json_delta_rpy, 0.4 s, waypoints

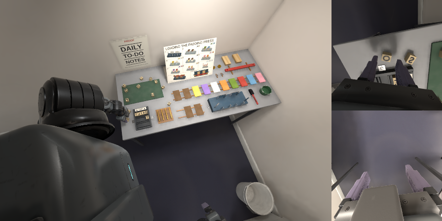R 274 -280 986, 0 0 -100, 0 -100 0, 94. L 29 445 852, 0 0 -100, 53 85 0, 46. Base. Head 66 69. Camera 183 51 1769, 15 33 -93, 91 -41 0

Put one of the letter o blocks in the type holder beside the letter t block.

{"right": {"position": {"x": 0.5, "y": -0.3, "z": 0.2}}, "left": {"position": {"x": -8.0, "y": 2.8, "z": 0.2}, "rotation": {"roll": 0.0, "pitch": 0.0, "yaw": -1.1}}}
